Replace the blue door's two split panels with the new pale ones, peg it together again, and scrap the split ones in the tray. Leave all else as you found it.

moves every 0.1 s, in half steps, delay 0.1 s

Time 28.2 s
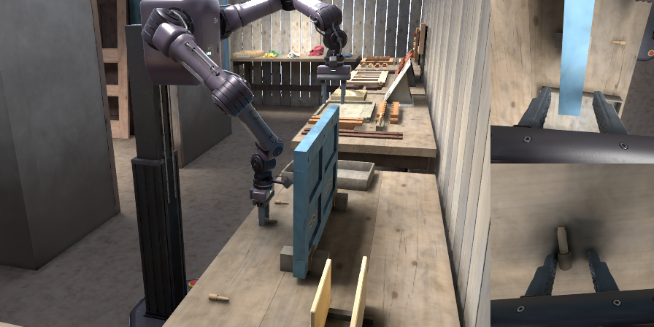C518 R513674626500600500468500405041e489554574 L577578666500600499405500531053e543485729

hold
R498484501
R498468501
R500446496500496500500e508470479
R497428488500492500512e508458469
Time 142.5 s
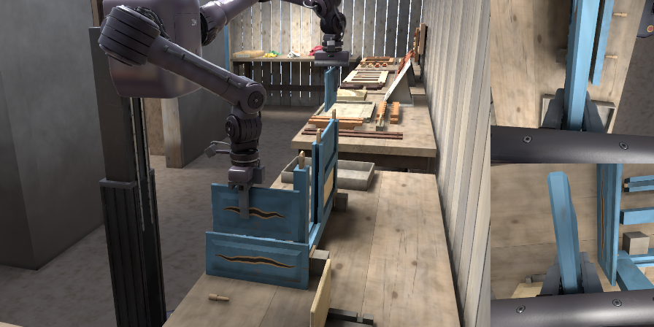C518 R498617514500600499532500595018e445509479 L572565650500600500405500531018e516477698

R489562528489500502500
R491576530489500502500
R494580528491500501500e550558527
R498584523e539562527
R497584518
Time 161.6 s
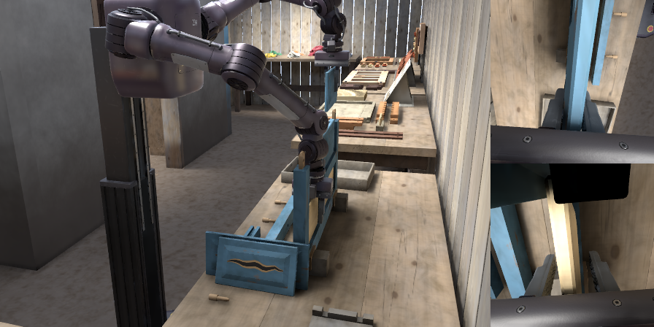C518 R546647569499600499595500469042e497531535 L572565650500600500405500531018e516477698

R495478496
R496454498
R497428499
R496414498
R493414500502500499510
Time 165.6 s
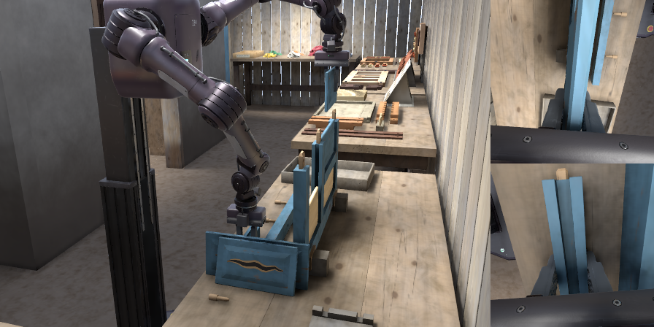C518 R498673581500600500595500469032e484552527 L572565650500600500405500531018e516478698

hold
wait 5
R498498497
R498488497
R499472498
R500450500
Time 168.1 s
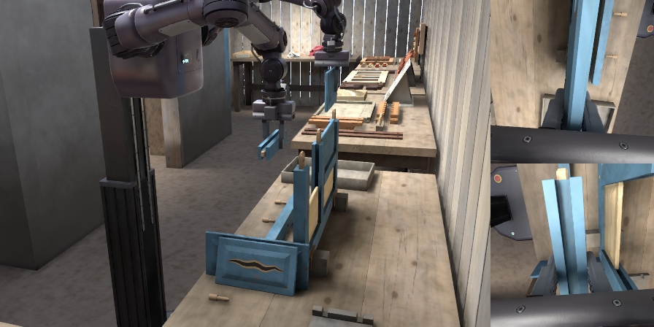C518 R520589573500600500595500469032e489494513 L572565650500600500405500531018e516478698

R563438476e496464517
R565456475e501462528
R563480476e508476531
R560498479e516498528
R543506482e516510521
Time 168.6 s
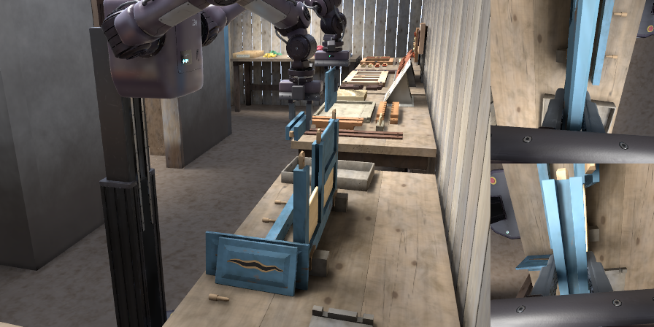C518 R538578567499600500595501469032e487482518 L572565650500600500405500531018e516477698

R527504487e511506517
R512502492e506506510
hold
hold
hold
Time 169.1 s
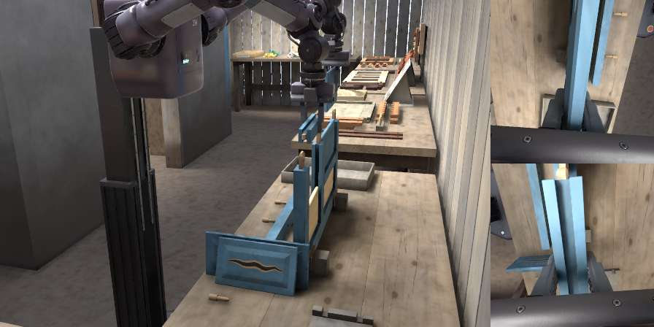C518 R544579565500600500595500469032e489484520 L572565650500600500405500531018e516478698

R496502500
R496506500502502499500
R497512499
R496514498
R496518498502500499500
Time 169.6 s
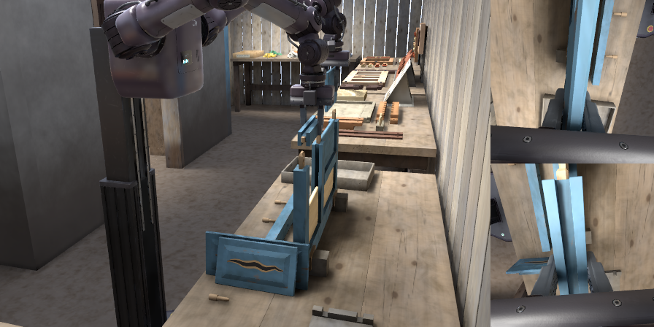C518 R544581566500600501595500468032e490485520 L572565650500600500405500531018e516478698

R496520498
R496520498503500498500
R497520499
R496520500502500499500
R498518504502500499500
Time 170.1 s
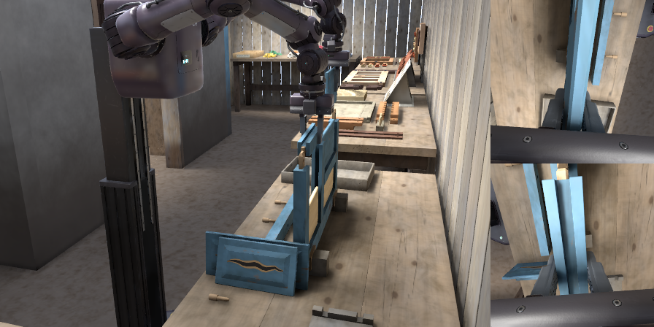C518 R544587566501600502595500468032e490488519 L572565650500600500405500531018e516478698

R499516503502500499500
R498516501
R496514500
R494510499
R496508498
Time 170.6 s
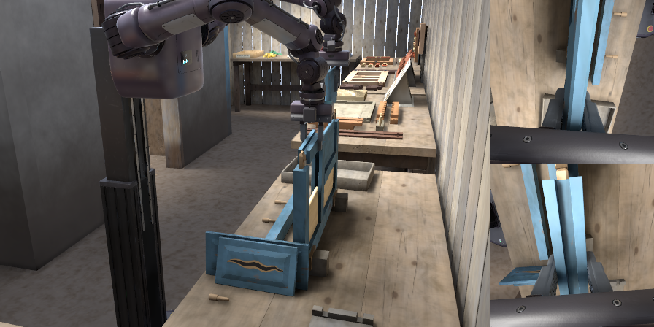C518 R544592567501600503595500468032e491492519 L572565650500600500405500531018e516478698

R496506498
R496502498
R495498496
R496498493
R495498492
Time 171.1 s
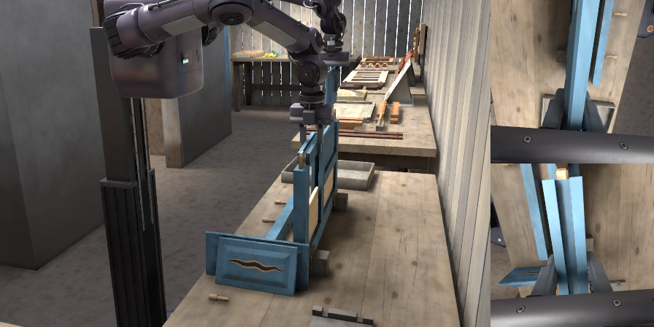C518 R544593566501600503595500468032e492493519 L572565650500600500405500531018e516478698

R495498492
R494500494
R494502494498500501500
R494506494
R497508495497500502500
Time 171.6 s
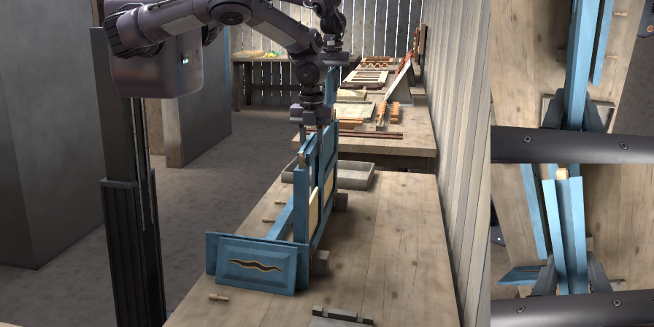C518 R544594565501600503595500468032e491493518 L572565650500600500405500531018e516478698

R496510498496500500500
R496512498
R496514498498500501500e508502516
R495508496e507500515
R494502494e503502505
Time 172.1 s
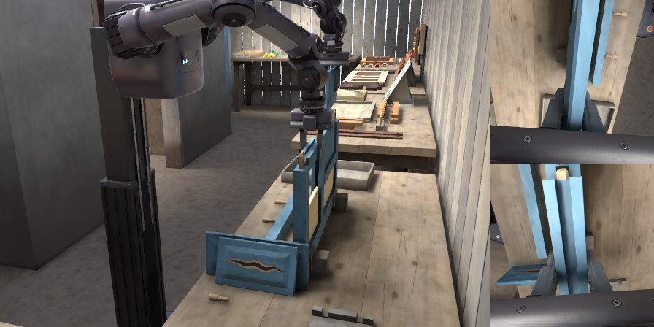C518 R544597565500600500595500468032e493494521 L572565650500600500405500531018e516478698

Re503508501
hold
R496498493
hold
hold
R496504498
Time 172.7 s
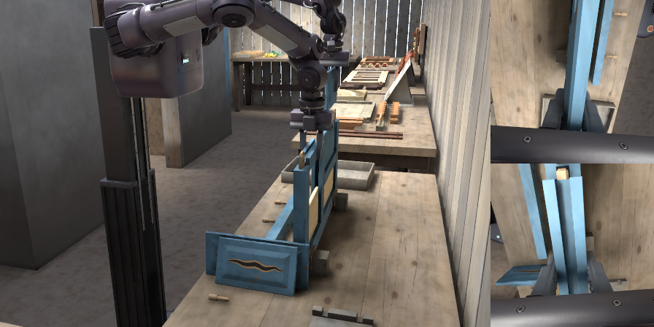C518 R544597565500600501595500468032e493494520 L572565650500600500405500531018e516477698

R497510502502500499500
R497524502502500499500
R497536499
R497544499
R496546500
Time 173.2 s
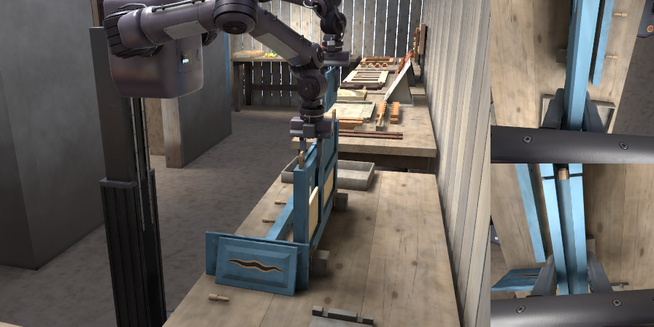C518 R544604565500600501595500468032e494497521 L572565650500600500405500532018e516477698

R496546500
R497548499e510526515
R496548498
R497546499
R497544499
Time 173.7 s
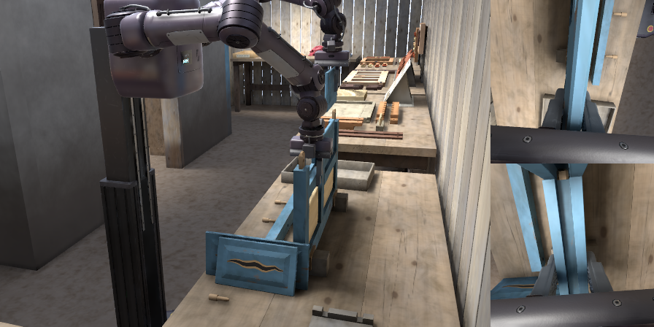C518 R544617566500600501595500468032e496505524 L572565650500600500405500531018e516477698

R497540499
R496534498
R497528499
R497522499
R496518498
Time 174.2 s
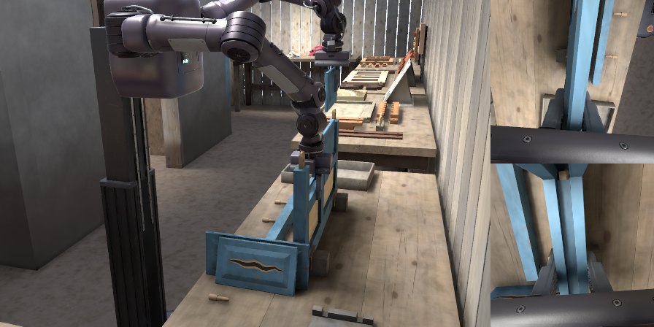C518 R544628566500600501595500469032e497513526 L572565650500600500405500531018e516477698

R494510499
R494508499
hold
hold
R499498498500500500500
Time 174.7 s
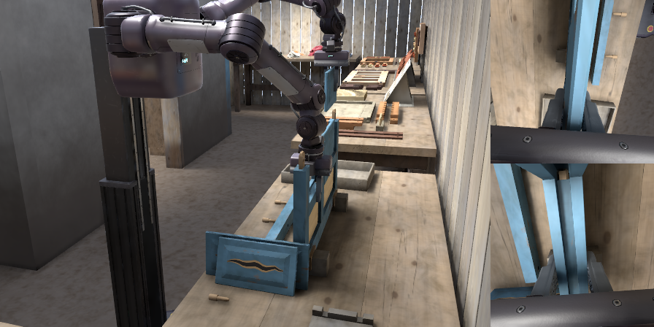C518 R544629566501600501595500468032e497514527 L572565650500600500405500531018e516477698

hold
hold
hold
hold
hold
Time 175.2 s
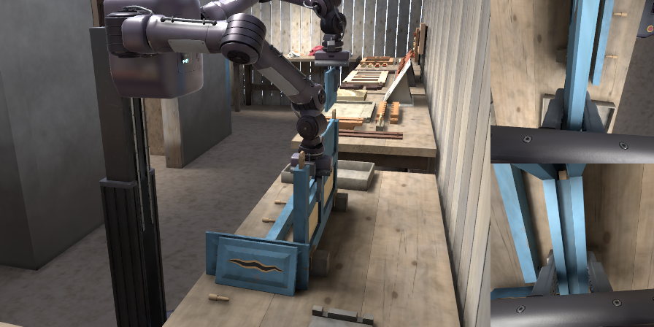C518 R544629566501600501595500469032e497514527 L572565650500600500405500531018e516478698

hold
hold
hold
R497498499500500500520
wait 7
R496498498
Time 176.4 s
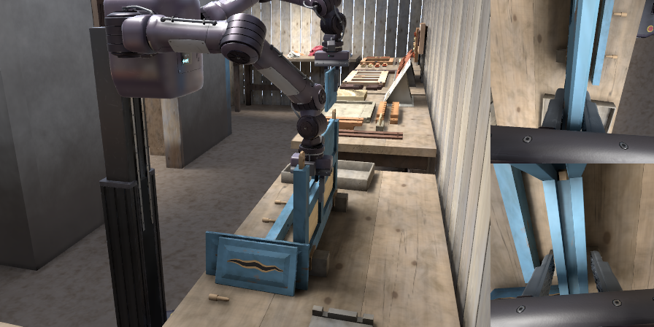C518 R544629566500600501595500469045e497514527 L572565650500600500405500531018e516477698

hold
R494494499
R494488499
R494470499
R496442498
R496414498 L495496492
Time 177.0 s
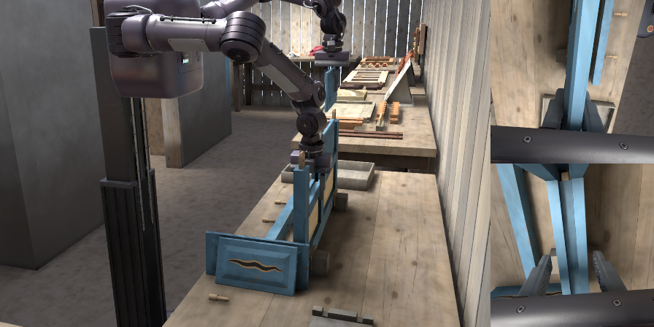C518 R544627566500600501595500469052e497512525 L572565650500600500405500531018e516477698

R494398499 L490496480
R496392498e490432495 L483498459
R496390498498500501500e488432500 L474498433
R496390498 L467498412
R496394498 L465500397
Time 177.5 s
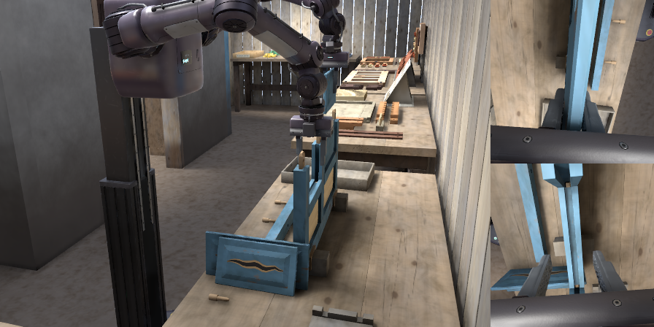C518 R544599566501600500595499469052e493495521 L569565641500600500405500531018e518477694

R494408487 L462500389e530492424
R487432473 L459500387500500500500e527490416
R481458451 L459500387e525496413
R472480426 L460500388500500500500e521500411
R465496404 L460500388e518504406
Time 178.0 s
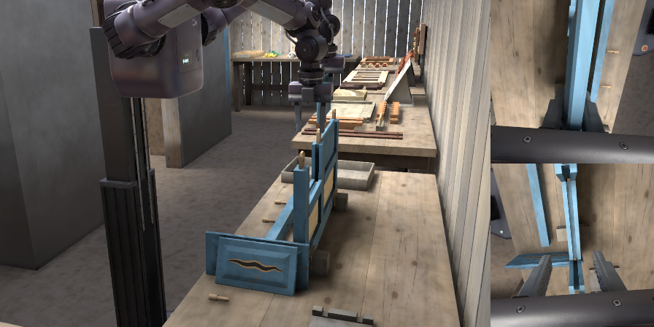C518 R542577560501600500595499469052e486483515 L560566612500600500405500531018e525474675

R460502393 L461500387e510504401
R460502388 L461500387
R460502388e442500447 L460500388502500499500
R462500399 L462498396
R466500413 L466498410
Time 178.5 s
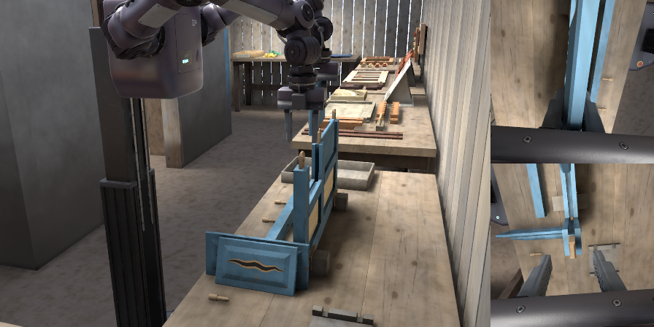C518 R533577531500600501595500469052e470482497 L550567580500600502405499531018e527475648

R474500436 L474500433
R484500460 L483500459
R493498481 L494498483
L499496498
L498496504
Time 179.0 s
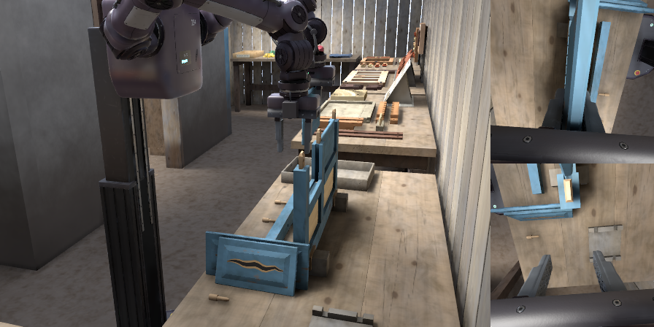C518 R527578514500600501595500469052e460484490 L544567563500600502405500531018e524478632

hold
L497498502
hold
hold
R499498506 L500498507
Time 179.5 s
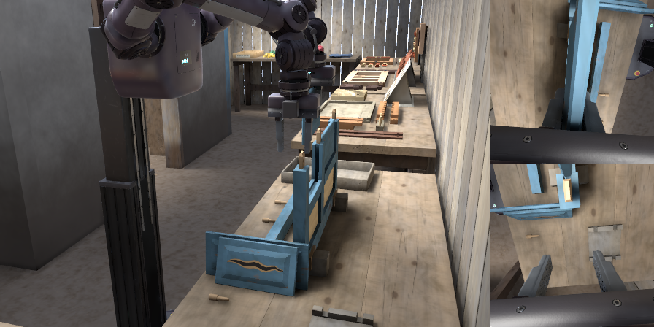C518 R527578514500600500595500469052e460484490 L544567562500600502405500531018e524478632

L499498510
hold
hold
hold
L497500502
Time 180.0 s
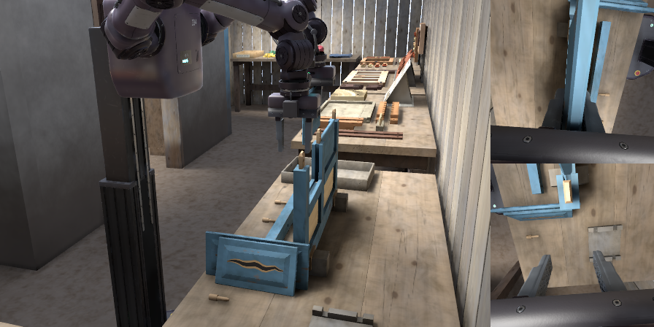C518 R527578515500600500595500469052e460484490 L544567563500600502405500531018e525478633

L498506504502500499500
L496510505
L496514505
L498516504502500499500
L498516504
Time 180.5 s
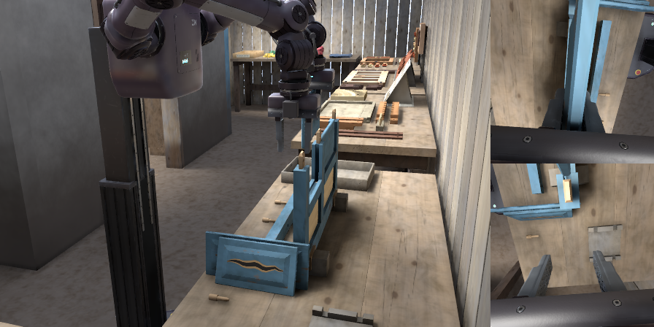C518 R527578514500600500595500469052e460484490 L543570563501600503405500531018e525479632

L498518504
L498520504
L498520504502500499500
L499518506
L499516506
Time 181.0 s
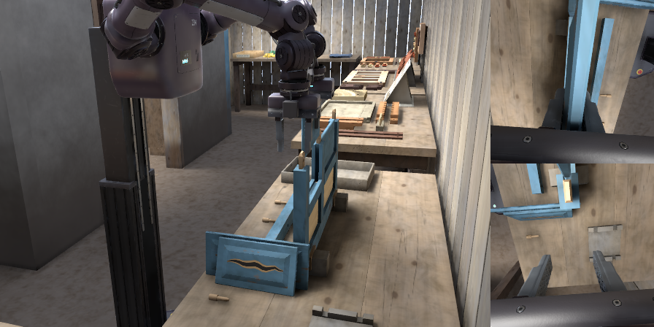C518 R527578514500600500595500469052e460484490 L544575563501600504405500531018e526482630

L499516506e499506491
L499516506
L499514506
L499512506
L499506506
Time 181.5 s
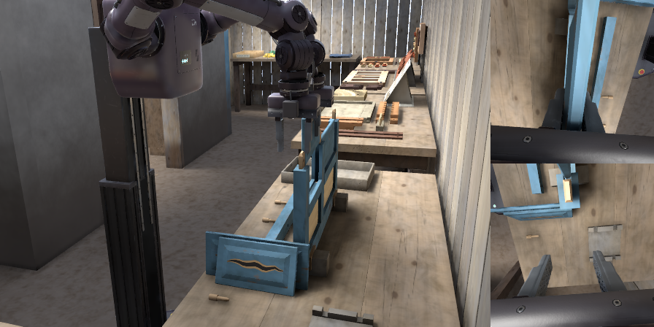C518 R527578514500600500595500469052e460484490 L544581564502600504405500531018e526484630

L499504506502500499500
L498502504
L497500502
L497500499
L496500498
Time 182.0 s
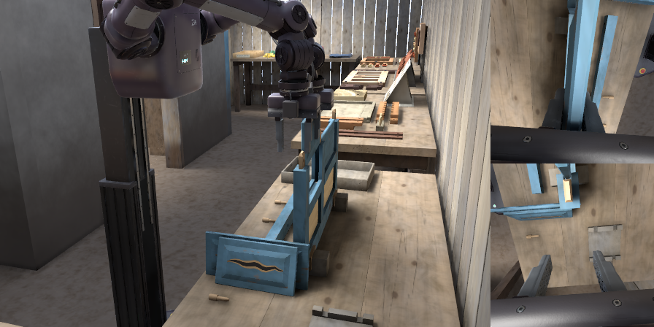C518 R527578514500600500595500469052e460484490 L544583563502600505405500532018e526485628

L496498498
L496498498
L497500499497500499500
L496502500
L497506502498500501500
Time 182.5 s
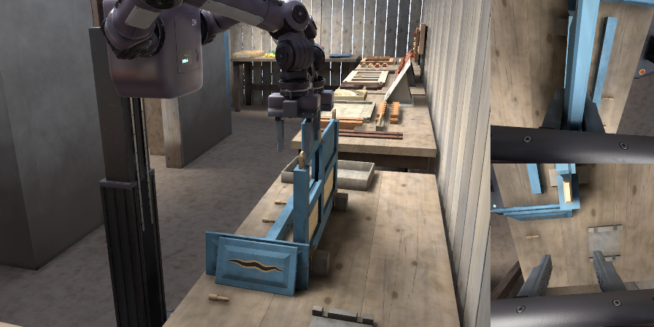C518 R527578515500600500595500469052e460484490 L543583563502600505405500531018e526486628

L498508504497500502500
L499510506
L500512507
hold
hold
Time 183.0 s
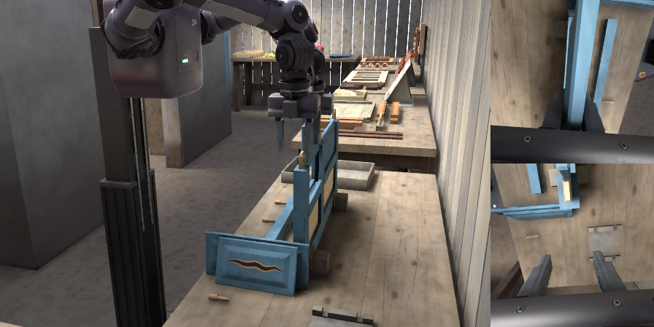C518 R527578514500600500595500469052e460484490 L543587563501600503405500531018e527488629

hold
hold
hold
L499496506
hold
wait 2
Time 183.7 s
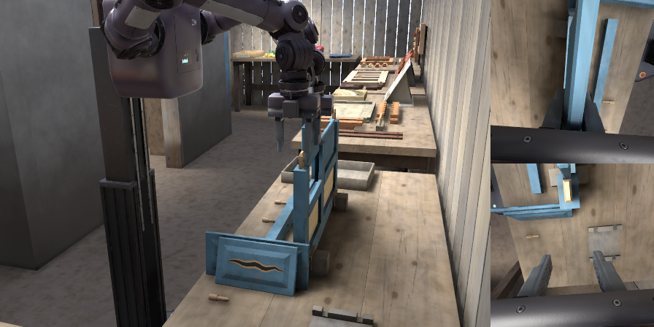C518 R527578514500600500595500469052e460484490 L544587563501600503405500531018e528488630

L498510504
L498526504497500499500
L498550504
L498568504
L498568504
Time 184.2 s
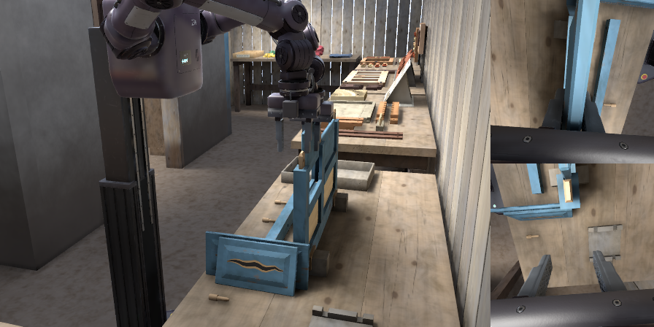C518 R527578514500600500595500469052e460484490 L544593564501600502405501531018e529492630

L498560504
L498546504e498528485
L498534504
L498524504
L498520504
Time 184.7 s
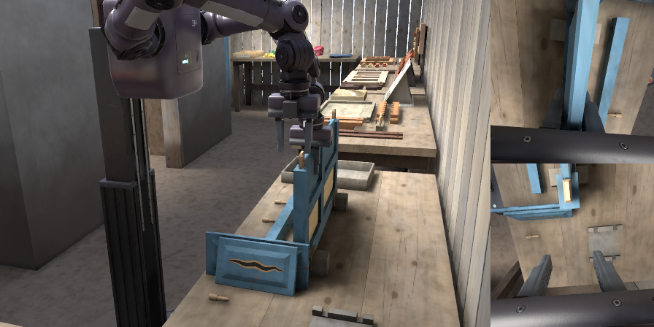C518 R527578514500600500595500469052e460484490 L544609564501600502405500531018e529501627

hold
L498506504
hold
hold
L499498503
